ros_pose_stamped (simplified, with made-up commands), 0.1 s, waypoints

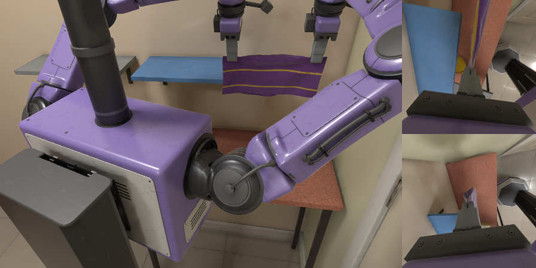R 528 -286 1247, 20 6 -98, -94 -27 -21, 2. L 464 -67 1247, 20 6 -98, -94 -27 -20, 2. Base. Camera -252 -359 1536, 70 40 -59, 46 -89 -6
right_pose: {position: {x: 0.5285, y: -0.2865, z: 1.2472}, orientation: {x: -0.795, y: 0.598, z: -0.062, w: 0.084}}
right_gripper: {position: 0.0020}
left_pose: {position: {x: 0.4643, y: -0.0674, z: 1.2475}, orientation: {x: -0.795, y: 0.597, z: -0.061, w: 0.082}}
left_gripper: {position: 0.0020}
base: {forward: 0.0000, left: 0.0000, turn_left: 0.000}

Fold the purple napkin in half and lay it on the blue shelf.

right_pose: {position: {x: 0.5286, y: -0.2868, z: 1.2677}, orientation: {x: -0.795, y: 0.598, z: -0.058, w: 0.084}}
left_pose: {position: {x: 0.4641, y: -0.0664, z: 1.2678}, orientation: {x: -0.795, y: 0.598, z: -0.061, w: 0.081}}
left_gripper: {position: 0.0018}
base: {forward: 0.0008, left: 0.0000, turn_left: 0.000}
